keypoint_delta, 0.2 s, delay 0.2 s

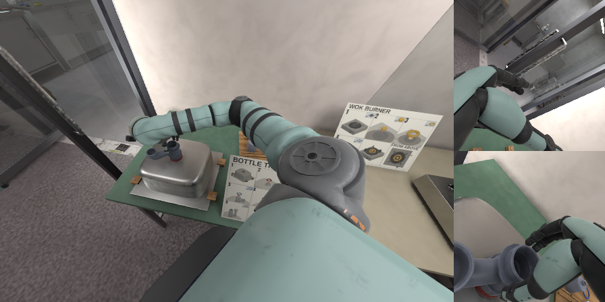R -215 486 421, 1 100 1, 18 -1 98, 61, tips 13 2 104, 18 75 106, 3 76 105. L -435 276 135, 32 -10 94, 90 -27 -33, 81, tips 13 10 103, 18 -89 104, 3 -89 105. Base. Head -46 49. Camera 708, 3 78 63, 100 -4 0

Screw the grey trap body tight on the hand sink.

R502500499550499512446501486t500502500i500500500m500500500 L500500500 B500500500 E500500
